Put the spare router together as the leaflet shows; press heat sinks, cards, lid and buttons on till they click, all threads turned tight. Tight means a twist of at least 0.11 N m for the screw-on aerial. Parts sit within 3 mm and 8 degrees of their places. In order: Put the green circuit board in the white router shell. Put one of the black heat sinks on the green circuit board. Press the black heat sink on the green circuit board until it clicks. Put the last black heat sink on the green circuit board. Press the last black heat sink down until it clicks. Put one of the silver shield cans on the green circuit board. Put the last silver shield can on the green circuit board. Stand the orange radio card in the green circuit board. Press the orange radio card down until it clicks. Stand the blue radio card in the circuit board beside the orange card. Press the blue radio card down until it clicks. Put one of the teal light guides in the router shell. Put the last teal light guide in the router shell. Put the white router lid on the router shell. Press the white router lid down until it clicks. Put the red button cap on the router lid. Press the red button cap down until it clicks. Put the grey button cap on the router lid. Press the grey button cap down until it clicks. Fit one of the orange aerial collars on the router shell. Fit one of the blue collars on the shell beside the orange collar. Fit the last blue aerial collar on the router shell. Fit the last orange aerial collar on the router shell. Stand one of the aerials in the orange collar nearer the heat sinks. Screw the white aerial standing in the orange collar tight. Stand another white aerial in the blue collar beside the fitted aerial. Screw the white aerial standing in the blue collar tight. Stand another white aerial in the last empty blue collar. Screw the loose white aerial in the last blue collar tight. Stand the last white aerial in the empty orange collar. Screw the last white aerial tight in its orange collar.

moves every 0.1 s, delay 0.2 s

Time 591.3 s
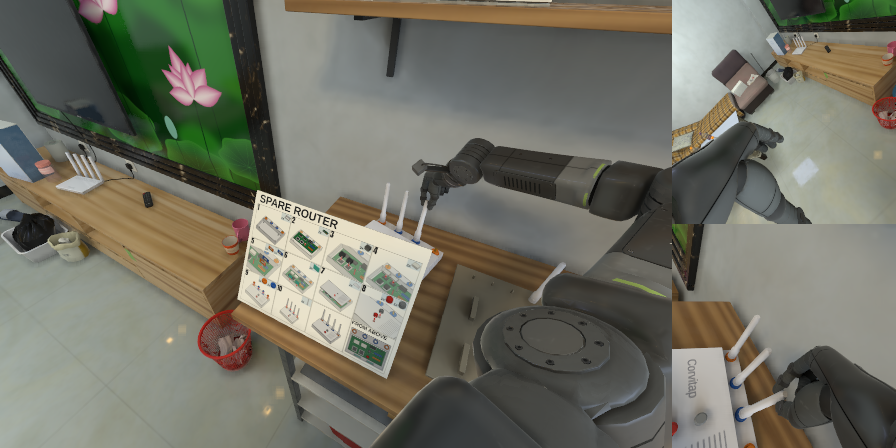C542 R565615403499600503496497600000t510537624i521556626m506545570r490542562l478540557e608549312 L373554217500600500576500435096t515512623i521394624m504394625r487393622l472396602e409535130 E461540

hold
hold
Rt504498500i498502500
Rt503495500i498505500
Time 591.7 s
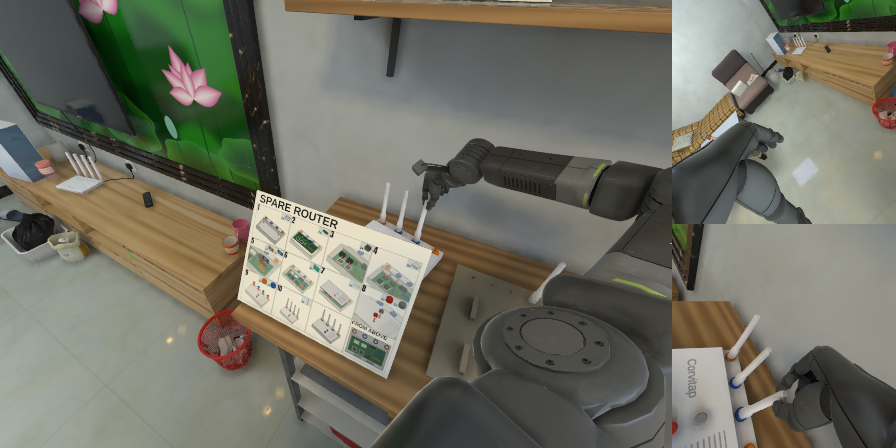C542 R565615403499600503496497600000t515536624i517557626m506545570r490542562l478540557e608549312 L373554217500600500576500435096t515512623i521394624m504394625r487393622l472396602e409535130 E461540

Rt502496500
Rt496498500i504503500
Rt490501500i509499500
R499500501t487504500i511496500
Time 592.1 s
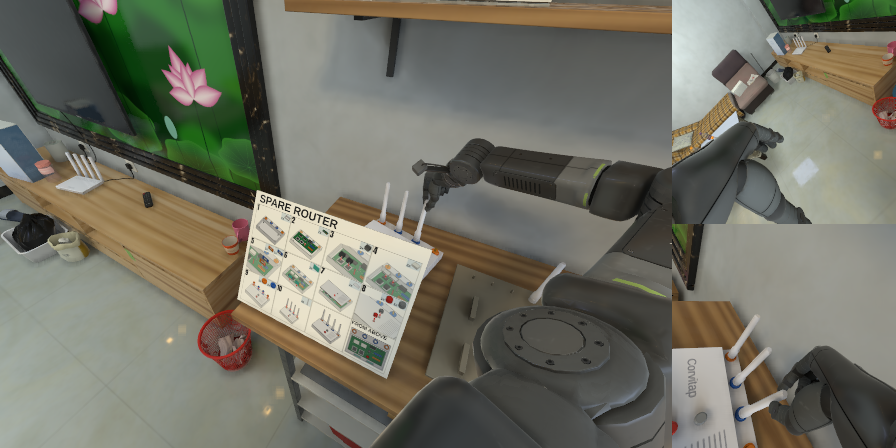C542 R565615403499600503496497600007t518532624i516561625m506545570r490542562l478540557e608549312 L373554217500600500576500435096t515512623i521394624m504394625r487393622l472396602e409535130 E461540

Rt492506500i508494500
Rt499508499i501493499
Rt507511498i496489497
Rt509512498i494488496
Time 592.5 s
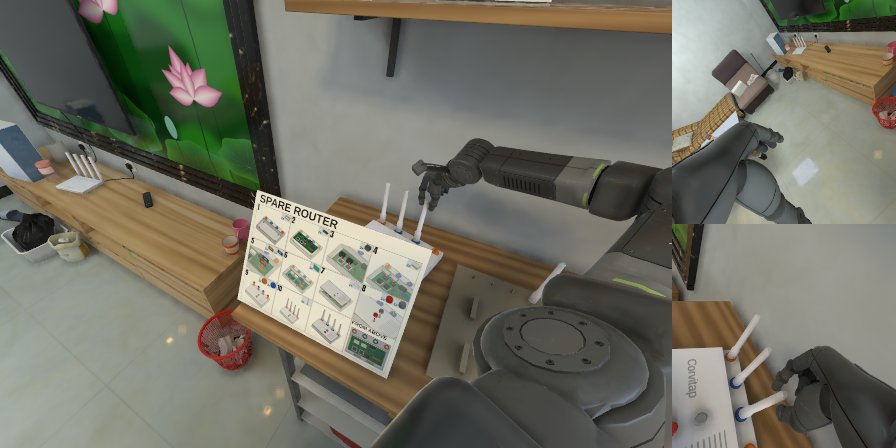C542 R565615403499600503496497600000t505536624i527557626m506545570r490542562l478540557e608549313 L373554217500600500576500435096t515512623i521394624m504394625r487393622l472396602e409535130 E461540

Rt510507499i496492497
Ri496492497
Rt510507498
Rt510508497i496491496
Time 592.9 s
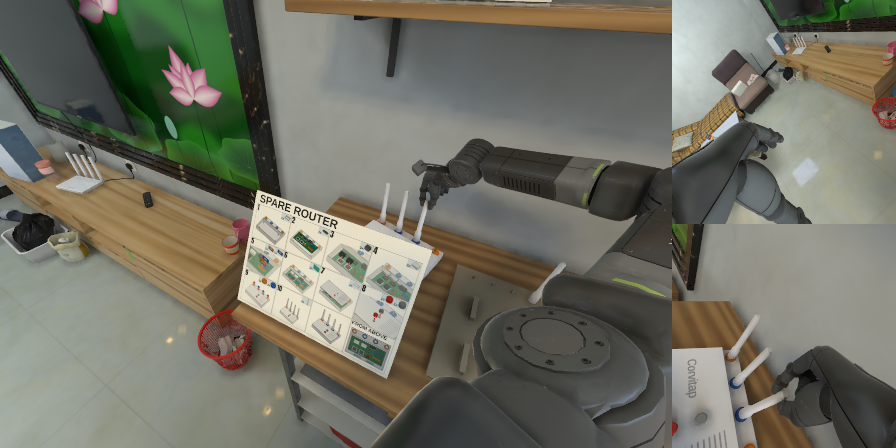C542 R565615403499600503496497600000t508539624i524554625m506545570r490542562l478540557e608549313 L373554217500600500576500435096t515512623i521394624m504394625r487393622l472396602e409535130 E461540

Rt510509496
Rt510510496i496489495
Rt510512495
hold
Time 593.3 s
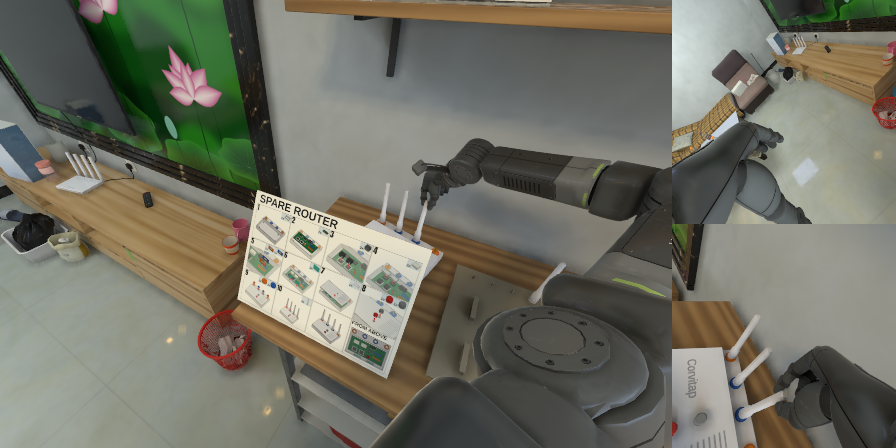C542 R565615403499600503496497600000t511537624i520556626m506545570r490542562l478540557e608549312 L373554217500600500576500435096t515512623i521394624m504394625r487393622l472396602e409535130 E461540

hold
Rt503499500i499501500
Rt503496500i499505500
Ri499505500
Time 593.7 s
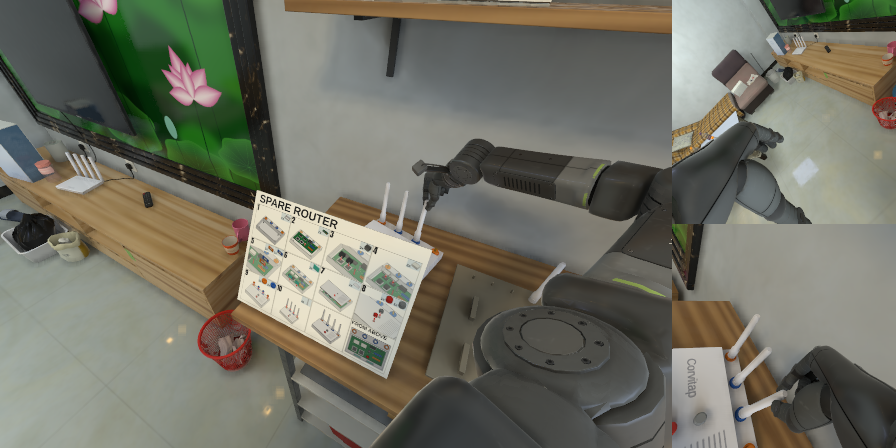C542 R565615403499600503496497600001t516535624i516557625m506545570r490542562l478540557e608549312 L373554217500600500576500435096t515512623i521394624m504394625r487393622l472396602e409535130 E461540

Rt498497500i502504500
Rt492500500i507501500
Rt488503500i511497500
Rt489505500i510495500
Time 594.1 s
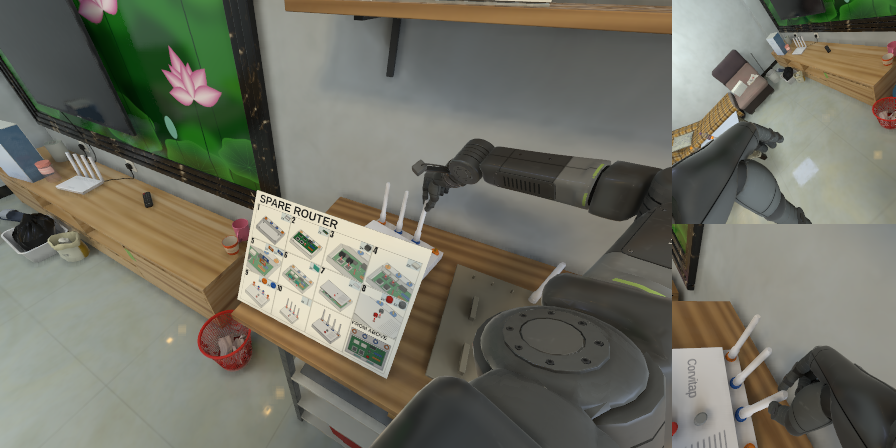C542 R565615403499600503496497600007t516531624i517562625m506545570r490542562l478540557e608549313 L373554217500600500576500435096t515512623i521394624m504394625r487393622l472396602e409535130 E461540

Rt496507499i504493499
Rt504510499i498490498
Rt509512498i494487496
Rt511508499i495491497
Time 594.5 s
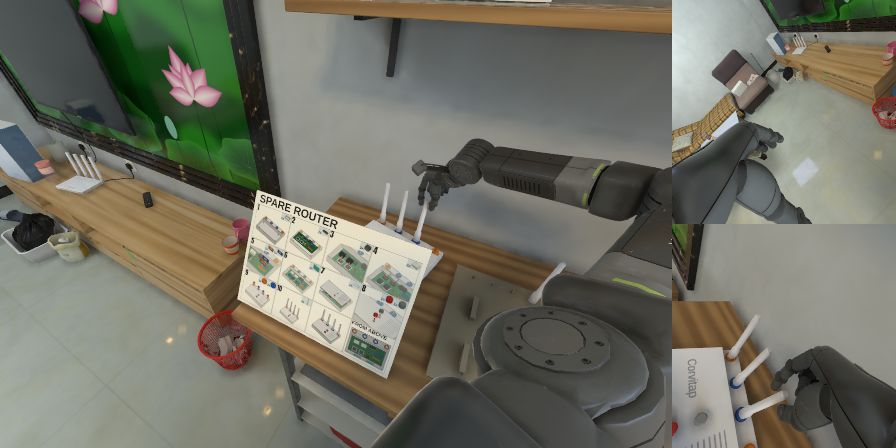C542 R565615403499600503496497600000t506537624i527556625m506545570r490542562l478540557e608549313 L373554217500600500576500435096t515512623i521394624m504394625r487393622l472396602e409535130 E461540

hold
Rt510507498i496492497
Rt510508497i496491496
Rt510509497
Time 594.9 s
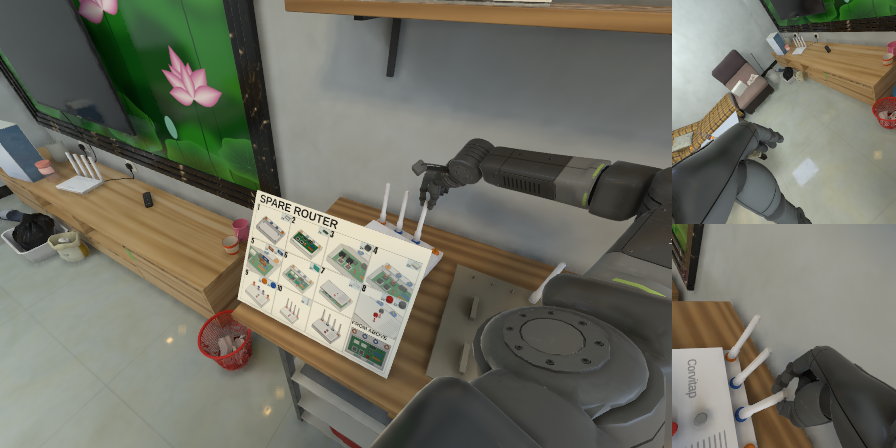C542 R565615403499600503496497600000t509539624i523555625m506545570r490542562l478540557e608549313 L373554217500600500576500435096t515512623i521394624m504394625r487393622l472396602e409535130 E461540

Rt510510496i497490495
Rt510512496i497489496
hold
hold
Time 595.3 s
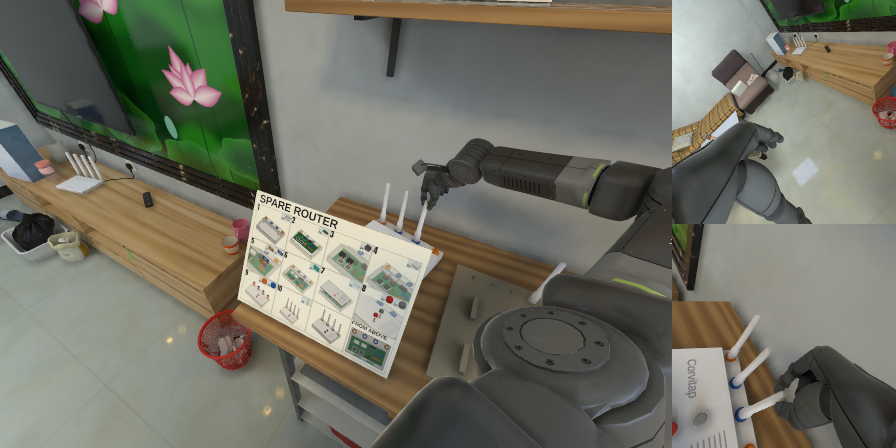C542 R565615403499600503496497600000t511537624i520556625m506545570r490542562l478540557e608549312 L373554217500600500576500435096t515512623i521394624m504394625r487393622l472396602e409535130 E461540

Rt505500500i498500500
Rt504497500i499503500
Rt504495499i499505499
Rt500497499i500504499
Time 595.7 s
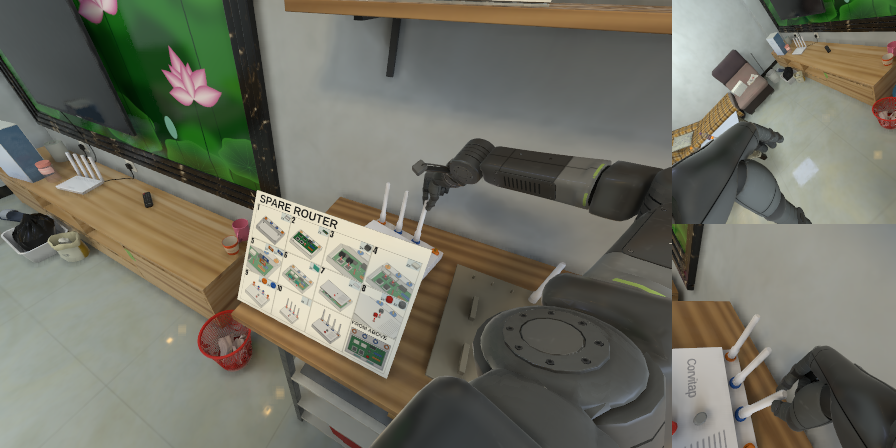C542 R565615403499600503496497600002t516535625i516558626m506545570r490542562l478540557e608549313 L373554217500600500576500435096t515512623i521394624m504394625r487393622l472396602e409535130 E461540

Rt494498500i505502500
Rt489502500i510498500
Rt488505500i511495500
Rt493507500i506494500
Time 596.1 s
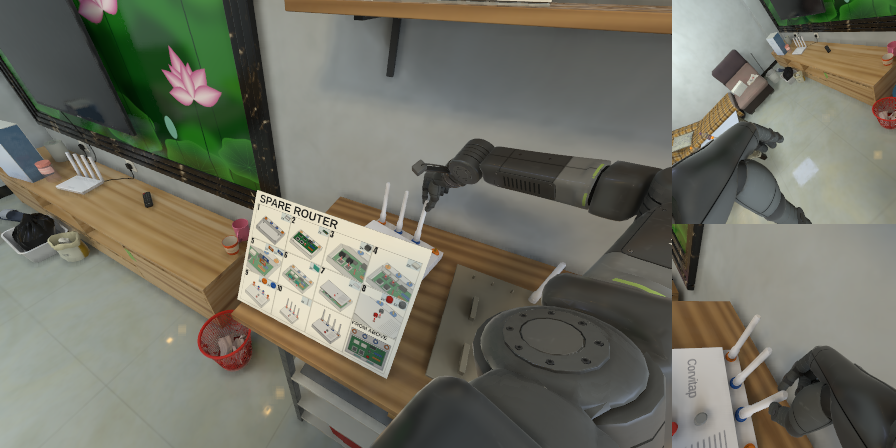C542 R565615403499600503496497600007t512531624i521561625m506545570r490542562l478540557e608549313 L373554217500600500576500435096t515512623i521394624m504394625r487393622l472396602e409535130 E461540

Rt501509499i500492499
Rt508511498i495489497
Rt509511498i494488496
Rt510507499i496492497
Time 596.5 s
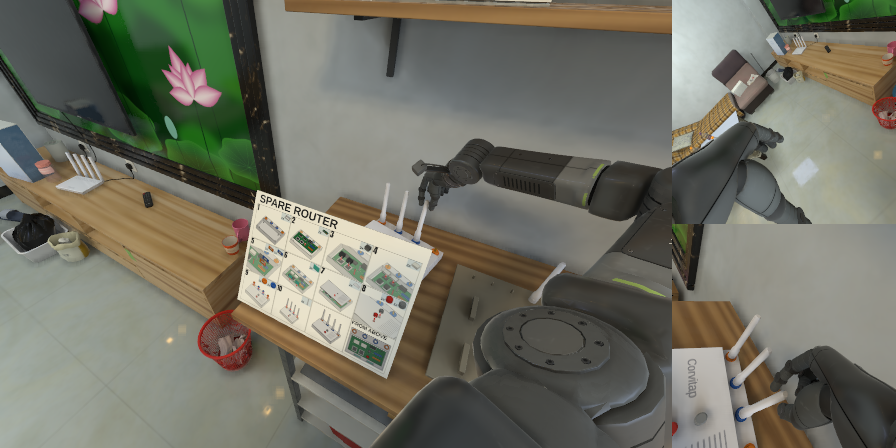C542 R565615403499600503496497600000t507539624i526554625m506545570r490542562l478540557e608549313 L373554217500600500576500435096t515512623i521394624m504394625r487393622l472396602e409535130 E461540

hold
Rt511508497i497492496
Ri496491496
Ri495490495
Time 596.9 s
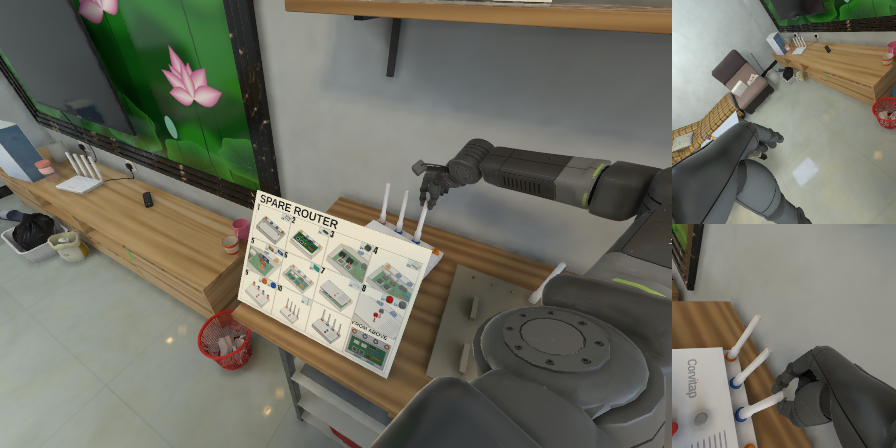C542 R565615403499600503496497600000t509539624i524555625m506545570r490542562l478540557e608549313 L373554217500600500576500435096t515512623i521394624m504394625r487393622l472396602e409535130 E461540

Rt510510496
Rt510512496i497488496
Ri499488496
hold
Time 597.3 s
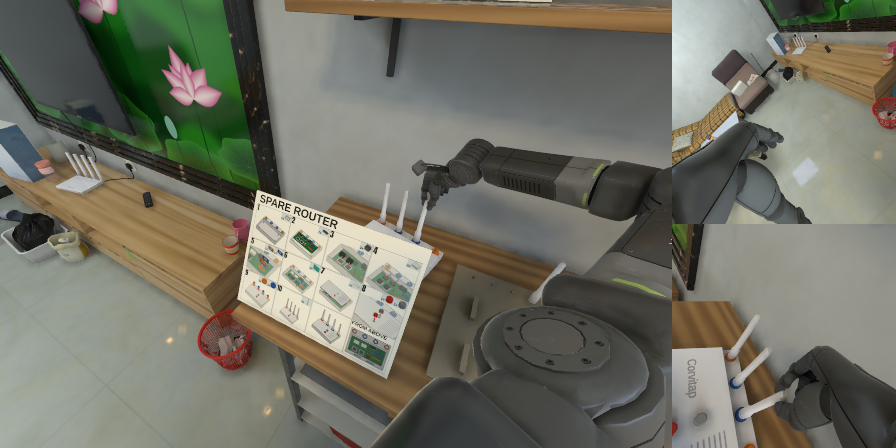C542 R565615403499600503496497600000t512536624i518557625m506545570r490542562l478540557e608549312 L373554217500600500576500435096t515512623i521394624m504394625r487393622l472396602e409535130 E461540

Rt504499500i500502500
Rt503496500i499505500
Rt502496500
Rt497497499i503503499
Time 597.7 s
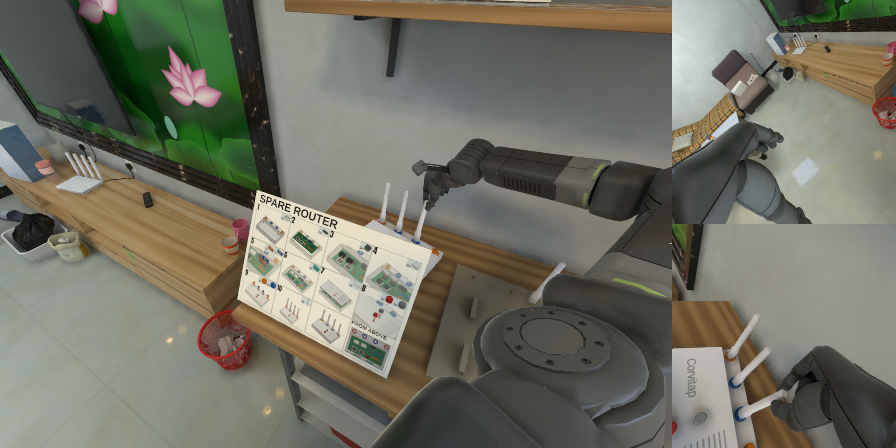C542 R565615403499600503496497600004t517534625i516559626m506545570r490542562l478540557e608549313 L373554217500600500576500435096t515512623i521394624m504394625r487393622l472396602e409535130 E461540

Rt490500500i508500500
Rt487504500i511497500
Rt491506500i509495500
Rt498508499i503493499
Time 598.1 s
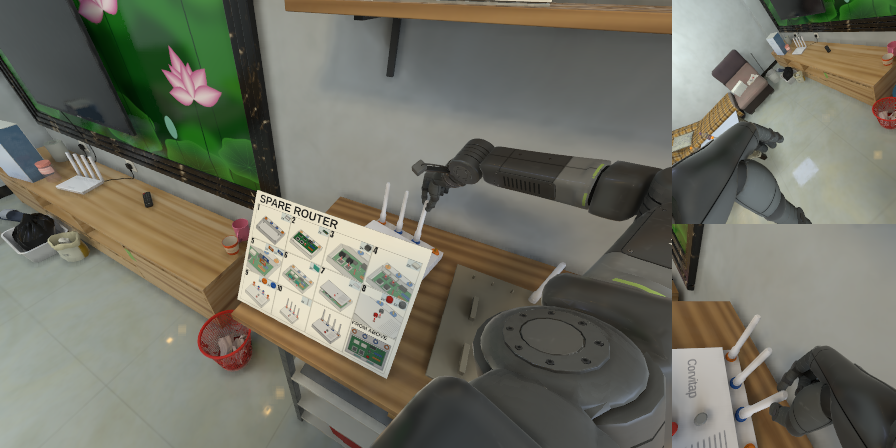C542 R565615403499600503496497600007t511531624i521561625m506545570r490542562l478540557e608549313 L373554217500600500576500435096t515512623i521394624m504394625r487393622l472396602e409535130 E461540

Rt506510499i497490498
Rt509512498i494487497
Rt510507499i495491498
Rt510507498i496492497
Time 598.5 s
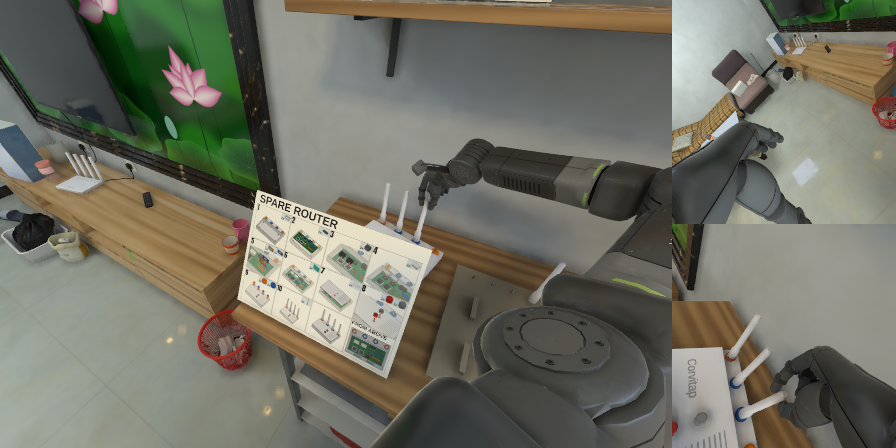C542 R565615403499600503496497600000t508539624i526554625m506545570r490542562l478540557e608549313 L373554217500600500576500435096t515512623i521394624m504394625r487393622l472396602e409535130 E461540

hold
Rt510509497i496491496
Rt510510496i496490495
Rt510511496i496490495
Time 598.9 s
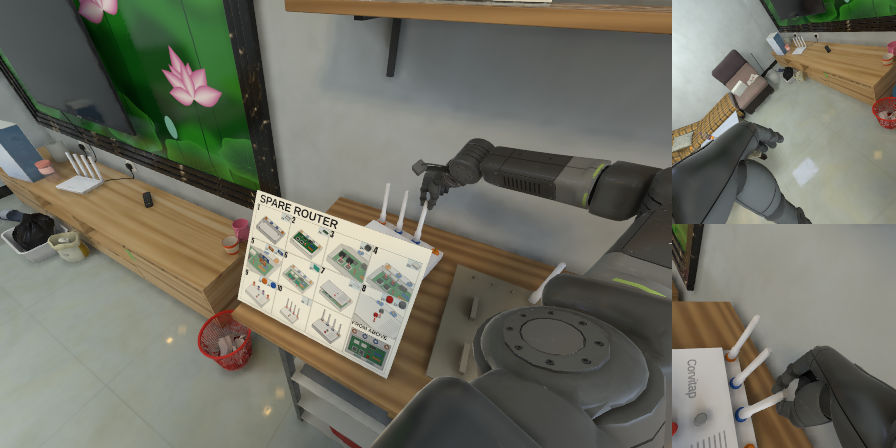C542 R565615403499600503496497600000t509538624i523555626m506545570r490542562l478540557e608549312 L373554217500600500576500435096t515512623i521394624m504394625r487393622l472396602e409535130 E461540

Rt510512495
hold
hold
Rt505499500i498501500
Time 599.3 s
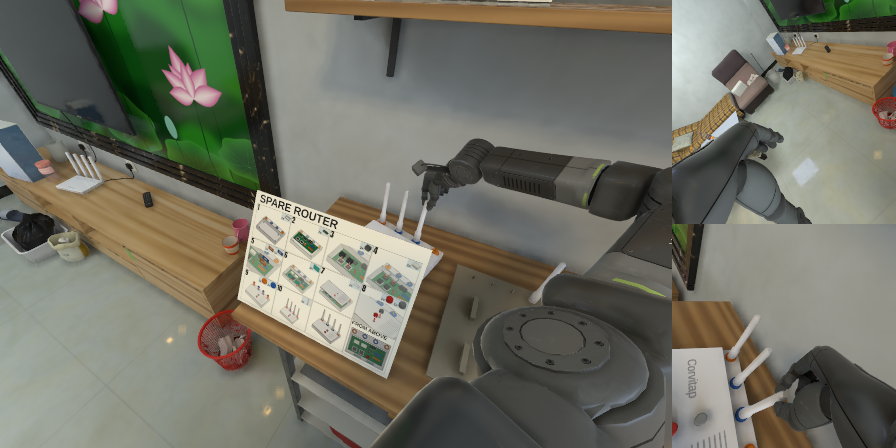C542 R565615403499600503496497600000t514536624i518557626m506545570r490542562l478540557e608549312 L373554217500600500576500435096t515512623i521394624m504394625r487393622l472396602e409535130 E461540

Rt504497500i498504500
Rt504496500i498505500
Rt500497500i501504500
Rt493499500i506501500
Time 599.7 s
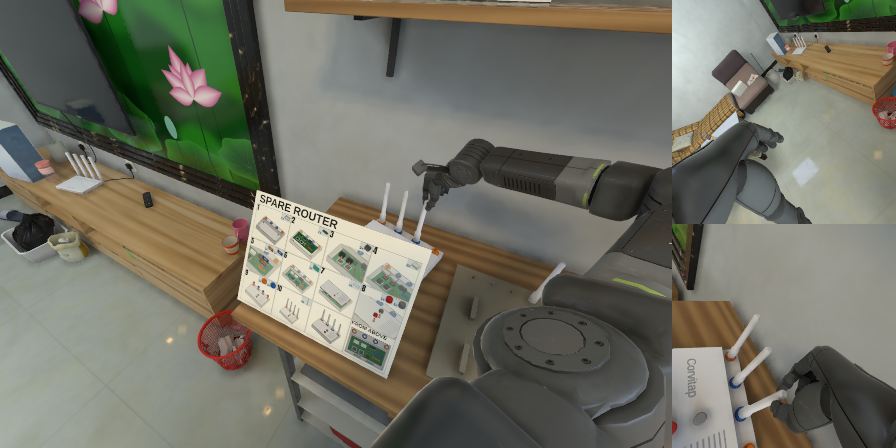C542 R565615403499600503496497600005t518533624i516560625m506545570r490542562l478540557e608549313 L373554217500600500576500435096t515512623i521394624m504394625r487393622l472396602e409535130 E461540

Rt488502500i510497500
Rt488505500i510495500
Rt494507499i505494499
Rt502509499i499491498
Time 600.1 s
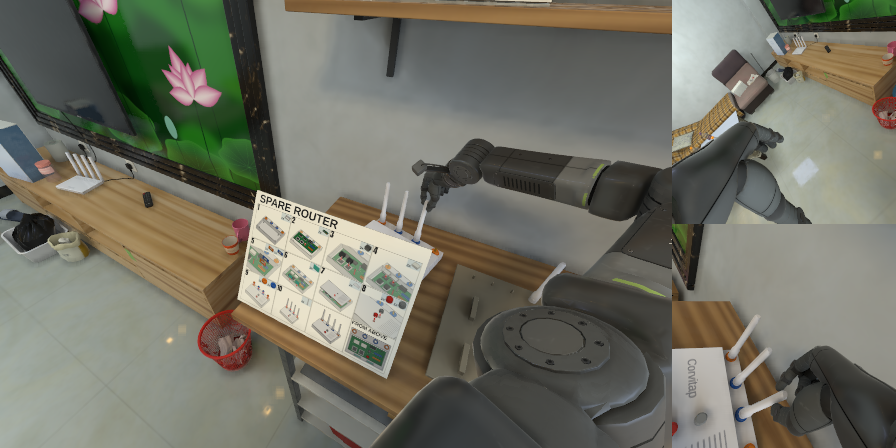C542 R565615403499600503496497600004t507533624i526559626m506545570r490542562l478540557e608549313 L373554217500600500576500435096t515512623i521394624m504394625r487393622l472396602e409535130 E461540

Rt508512498i495488497
Rt509511498i494488497
Rt510507499i496492497
Rt510507498
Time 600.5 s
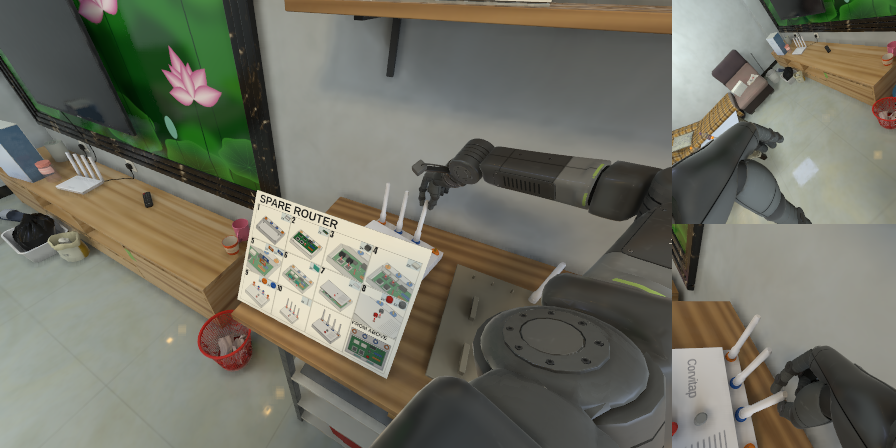C542 R565615403499600503496497600000t508540624i525554626m506545570r490542562l478540557e608549313 L373554217500600500576500435096t515512623i521394624m504394625r487393622l472396602e409535130 E461540

Ri497492496
Rt511509497i496491496
Rt511510496
Ri497489495
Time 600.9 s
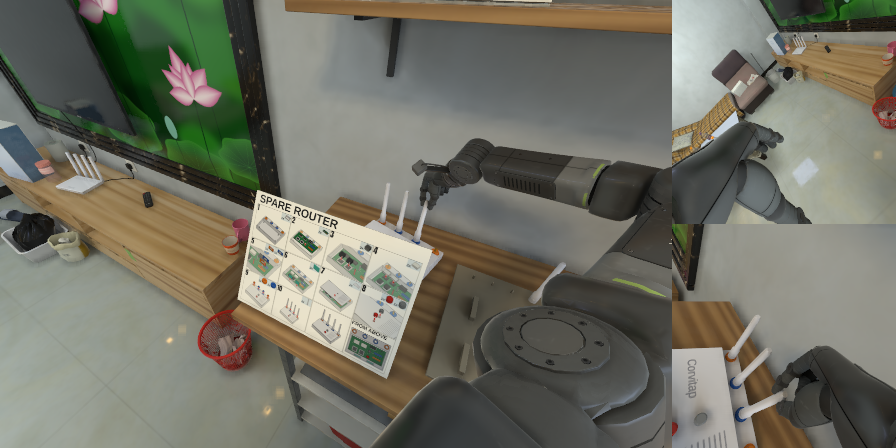C542 R565615403499600503496497600000t509538624i522555626m506545570r490542562l478540557e608549312 L373554217500600500576500435096t515512623i521394624m504394625r487393622l472396602e409535130 E461540

R499500500i497488495
Rt509513495
hold
Rt505498500i499503500
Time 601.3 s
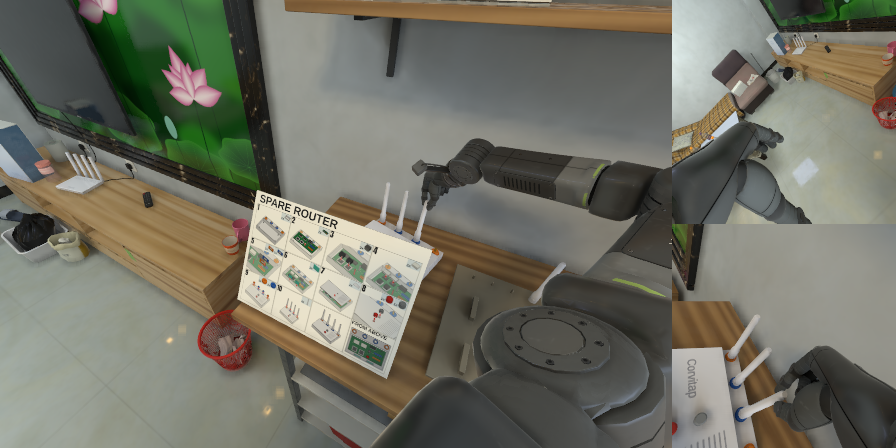C542 R565615403499600503496497600000t513536624i517557625m506545570r490542562l478540557e608549312 L373554217500600500576500435096t515512623i521394624m504394625r487393622l472396602e409535130 E461540

Rt503495500i499505500
Rt501496500
Rt496498500i504503500
Rt490501500i509499500
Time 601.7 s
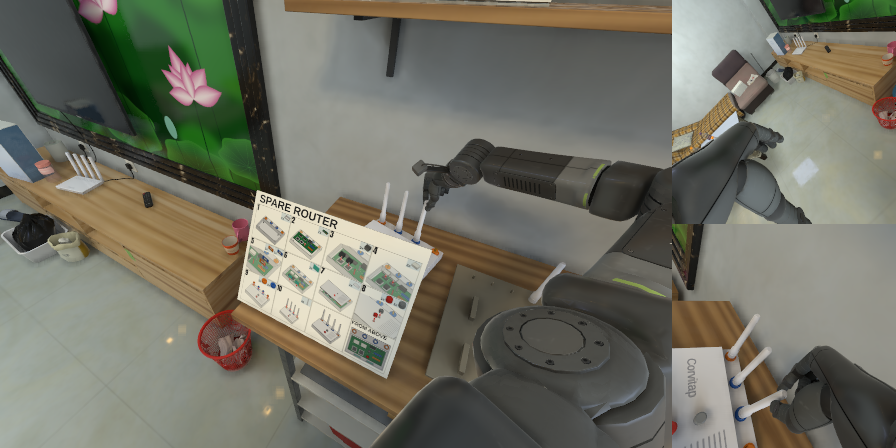C542 R565615403499600503496497600006t518532624i515561625m506545570r490542562l478540557e608549313 L373554217500600500576500435096t515512623i521394624m504394625r487393622l472396602e409535130 E461540

Rt488504500i512496500
Rt492506500i508494500
Rt499508499i501493499
Rt506511498i495489497
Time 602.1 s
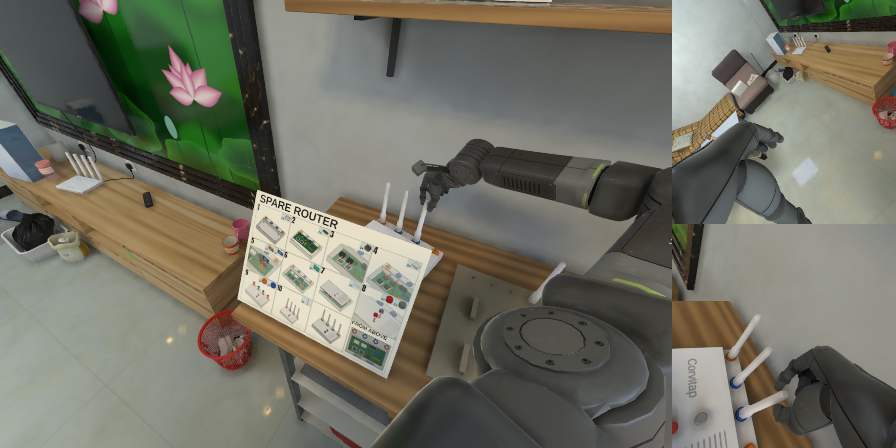C542 R565615403499600503496497600002t506535624i527558626m506545570r490542562l478540557e608549312 L373554217500600500576500435096t515512623i521394624m504394625r487393622l472396602e409535130 E461540

Rt509512498i494488496
Rt510507499i496491497
hold
Rt510508498i496492497
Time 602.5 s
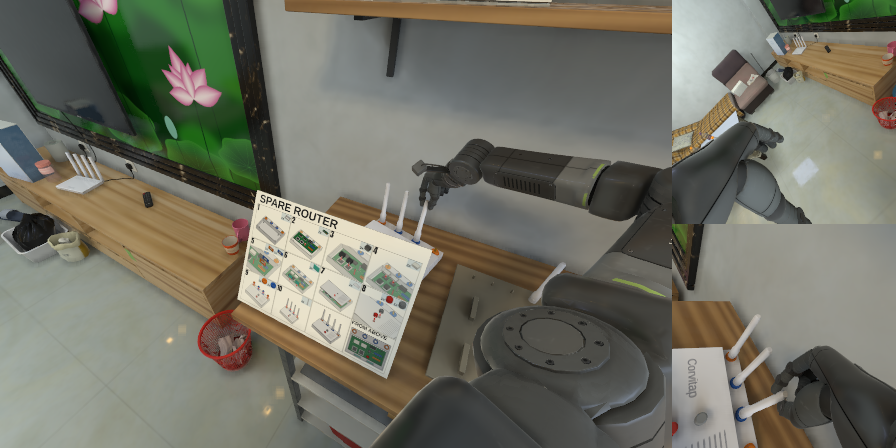C542 R565615403499600503496497600000t508539624i524554625m506545570r490542562l478540557e608549312 L373554217500600500576500435096t515512623i521394624m504394625r487393622l472396602e409535130 E461540

Rt510508497i496491496
Rt511509496i496490495
Rt510510496i496489495
Rt510512495
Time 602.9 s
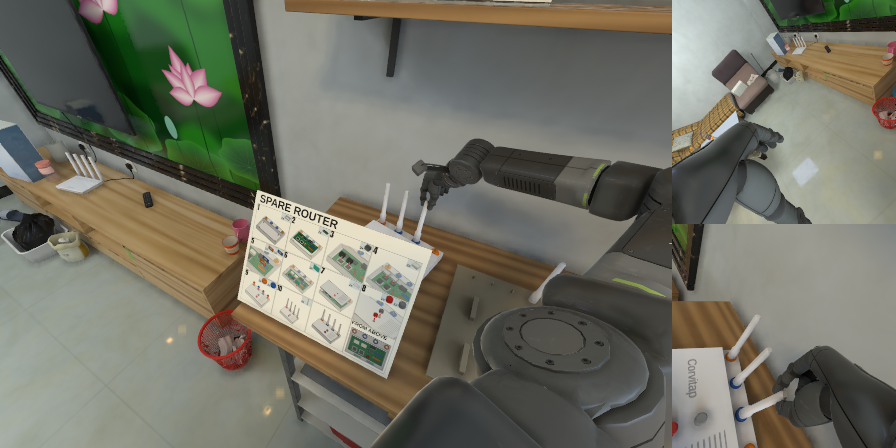C542 R565615403499600503496497600000t510537624i521556626m506545570r490542562l478540557e608549312 L373554217500600500576500435096t515512623i521394624m504394625r487393622l472396602e409535130 E461540

hold
hold
Rt503499500i499501500
Rt503496500i499504500
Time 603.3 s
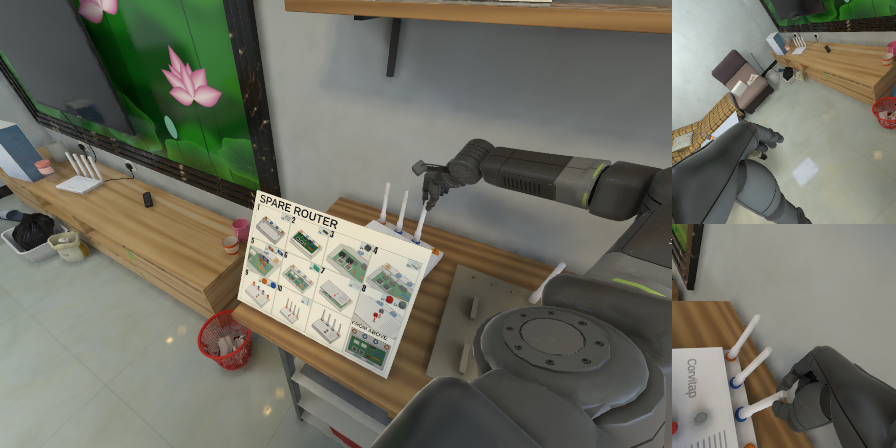C542 R565616403499600503496497600001t516536624i516557625m506545570r490542562l478540557e608549312 L373554217500600500576500435096t515512623i521394624m504394625r487393622l472396602e409535130 E461540

Rt502496500i499505500
Rt498497500i502503500
Rt492500500i507501500
Rt488503500i511497500
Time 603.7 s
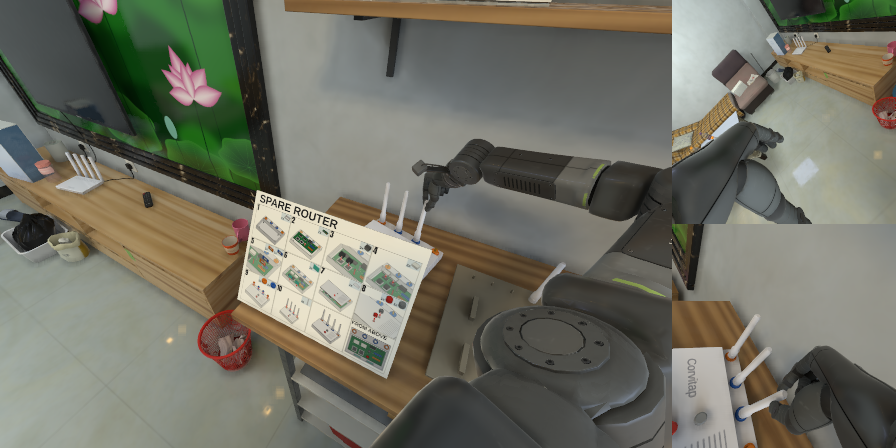C542 R565615403499600503496497600006t518532624i516561625m506545570r490542562l478540557e608549312 L373554217500600500576500435096t515512623i521394624m504394625r487393622l472396602e409535130 E461540

Rt489505500i510495500
Rt496507499i504493499
Rt504510499i497490498
Rt509512498i494488497
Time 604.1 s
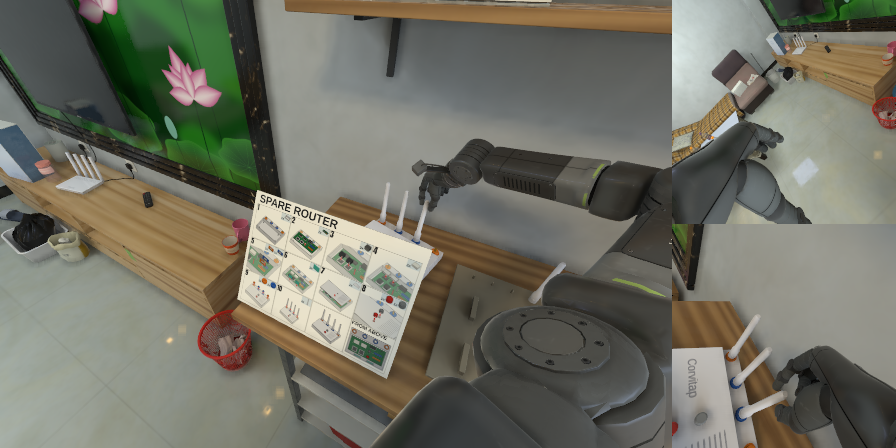C542 R565615403499600503496497600000t505536624i528557625m506545570r490542562l478540557e608549312 L373554217500600500576500435096t515512623i521394624m504394625r487393622l472396602e409535130 E461540

Rt511508499i495491497
hold
Rt510507498
Rt510508497i496491496
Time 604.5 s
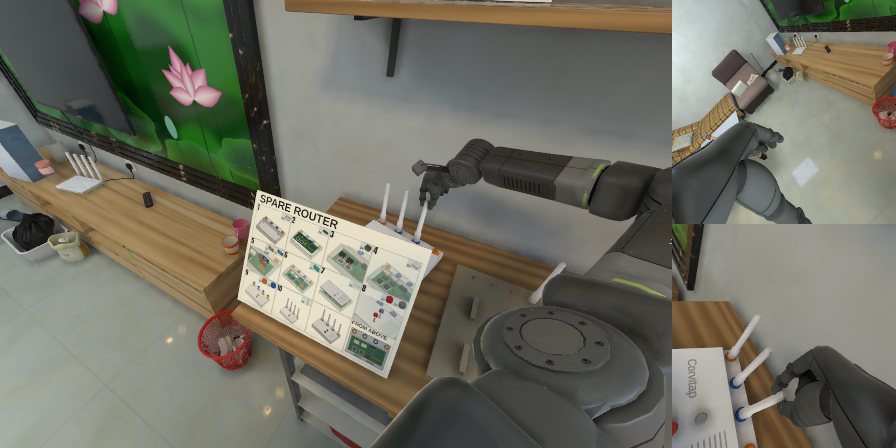C542 R565615403499600503496497600000t508539624i524554626m506545570r490542562l478540557e608549313 L373554217500600500576500435096t515512623i521394624m504394625r487393622l472396602e409535130 E461540

hold
Rt511510496i496490495
Ri497489495
hold
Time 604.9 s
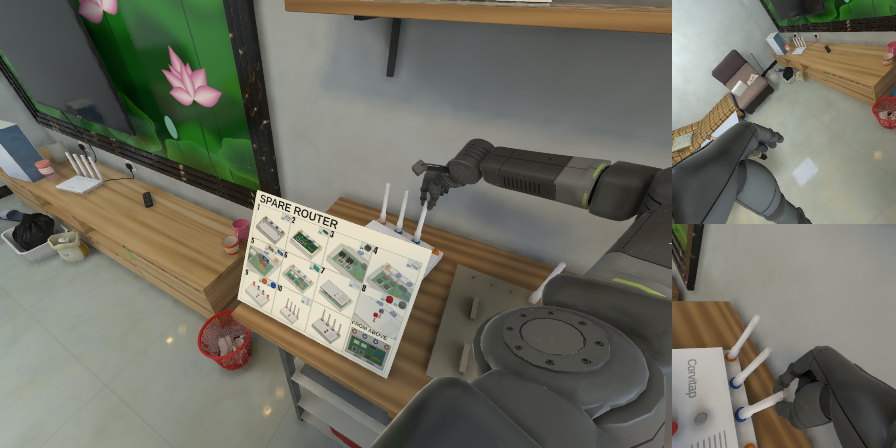C542 R565615403499600503496497600000t511537624i521556626m506545570r490542562l478540557e608549312 L373554217500600500576500435096t515512623i521394624m504394625r487393622l472396602e409535130 E461540

Rt508513496
Rt504500500i498500500
Rt504497500i498503500
Rt504495500i499505500
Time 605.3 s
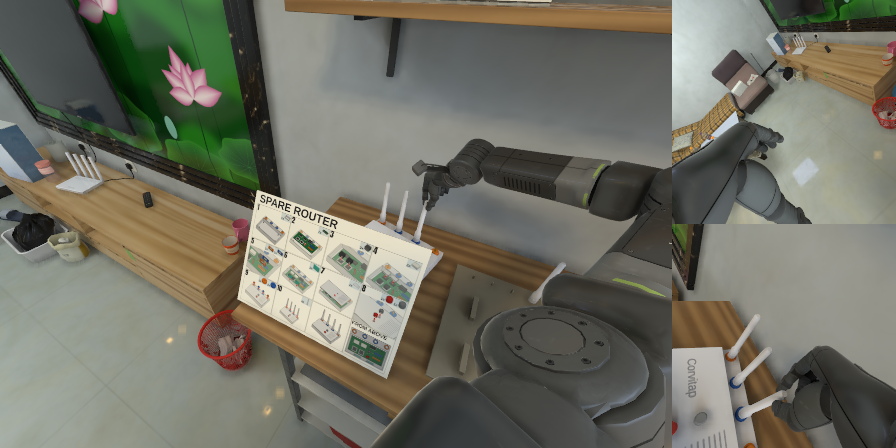C542 R565615403499600503496497600001t515536624i517557625m506545570r490542562l478540557e608549312 L373554217500600500576500435096t515512623i521394624m504394625r487393622l472396602e409535130 E461540

Rt501496500
Rt494498500i505502500
Rt489502500i510498500
Rt488505500i511495500
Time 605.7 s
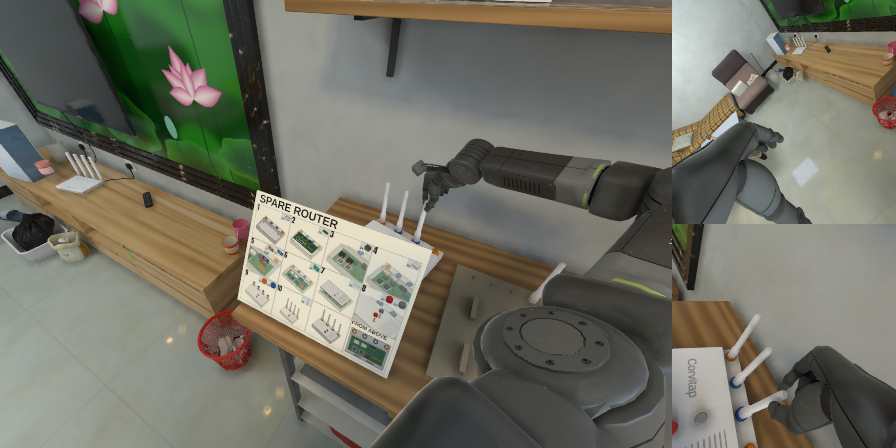C542 R565615403499600503496497600008t517531624i517562625m506545570r490542562l478540557e608549312 L373554217500600500576500435096t515512623i521394624m504394625r487393622l472396602e409535130 E461540

Rt493507499i507494499
Rt501509499i500492499
Rt507511498i495489497
Rt509512497i494488496
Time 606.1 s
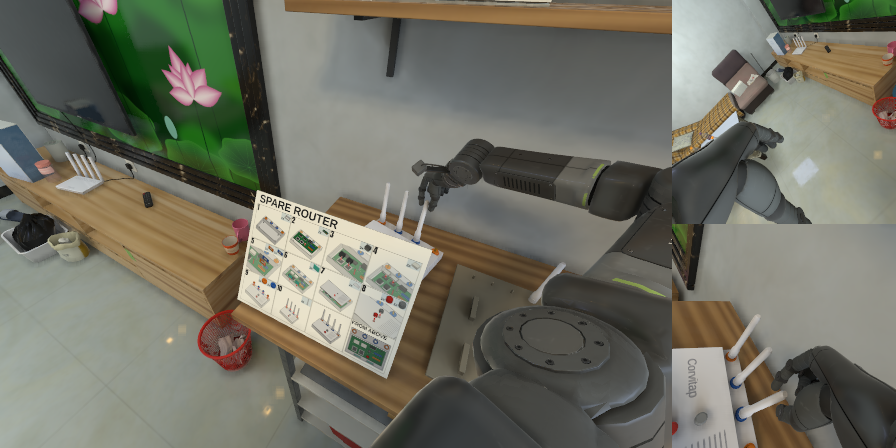C542 R565615403499600503496497600000t506536624i528557625m506545570r490542562l478540557e608549312 L373554217500600500576500435096t515512623i521394624m504394625r487393622l472396602e409535130 E461540

Rt510507499i496492497
Rt510507498i496492497
hold
Rt510509497i496491496
